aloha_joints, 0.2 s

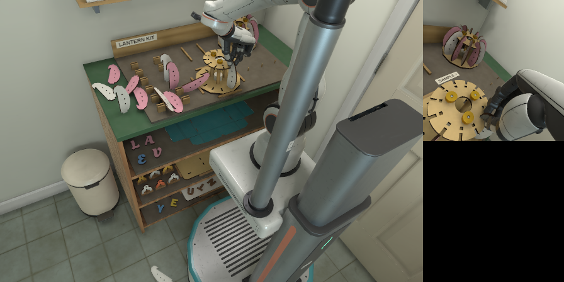R joints -6 -3 130 -69 66 93, 500 -95 1014, 4 -6 -100, 29 -96 7, 0, tips 21 57 176, 34 78 178, 7 77 178, -14 61 80, -31 59 73. Torso joints 533. Base. Camera -336 526 1699, 55 -37 -75, -49 -87 7
[-0.111, -0.052, 2.265, -1.197, 1.144, 1.624, 0.00, 0.021, 0.057, 0.176, 0.034, 0.078, 0.178, 0.007, 0.077, 0.178, -0.014, 0.061, 0.080, -0.031, 0.059, 0.073, 0.533, 0.000, 0.000, 0.000]

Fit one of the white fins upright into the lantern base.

[-0.112, -0.040, 2.272, -1.201, 1.132, 1.644, 0.00, 0.025, 0.091, 0.161, 0.030, 0.062, 0.171, 0.007, 0.059, 0.169, -0.015, 0.062, 0.079, -0.030, 0.059, 0.073, 0.533, 0.000, 0.000, 0.000]
